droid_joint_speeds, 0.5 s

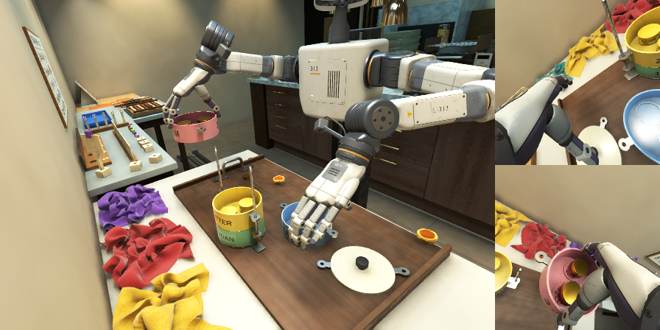R joints 103 20 -85 80 64 -94 76, 657 -83 297, 0 0 -100, 94 -34 0, 96, tips 15 -22 118, 22 116 119, 4 115 121, -12 112 119, -28 104 103. L joints 85 59 -85 91 71 -57 28, 646 325 136, 0 1 -100, -99 16 0, 96, tips 15 30 113, 21 -123 113, 4 -124 114, -12 -124 110, -29 -118 91. Torso joints 647. Base. Camera 1019 556 488, -58 -69 -43, -73 68 -10

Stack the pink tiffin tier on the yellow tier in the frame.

[0.04, -0.63, 0.03, -0.71, 0.02, 0.15, -0.30, 0.00, 0.000, 0.000, 0.000, 0.000, 0.000, 0.000, 0.000, 0.000, 0.000, 0.000, 0.000, 0.000, 0.000, 0.000, 0.000, 0.00, 0.00, 0.00, 0.00, 0.00, 0.00, 0.00, 0.00, 0.000, 0.000, 0.000, 0.000, 0.000, 0.000, 0.000, 0.000, 0.000, 0.000, 0.000, 0.000, 0.000, 0.000, 0.000, 0.002, 0.000, 0.000, 0.000]
